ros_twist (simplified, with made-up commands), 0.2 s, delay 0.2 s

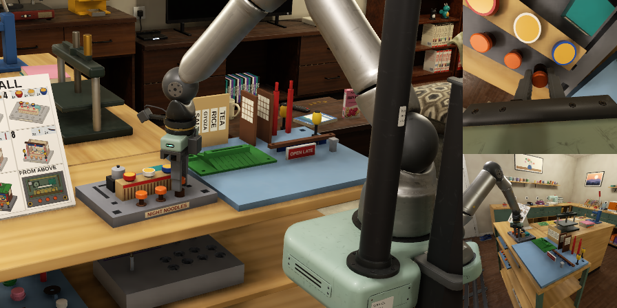R 464 242 54, 0 0 -100, 66 -75 0, 23. Base. Camera -898 950 701, 80 -49 -35, -51 -86 4

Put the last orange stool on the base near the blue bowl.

twist: {linear: {x: -0.001, y: 0.002, z: -0.032}, angular: {x: 0.00, y: 0.00, z: 0.00}}
gripper: {position: 0.001}
cmd_vel: {linear: {x: 0.000, y: 0.000}, angular: {z: 0.00}}
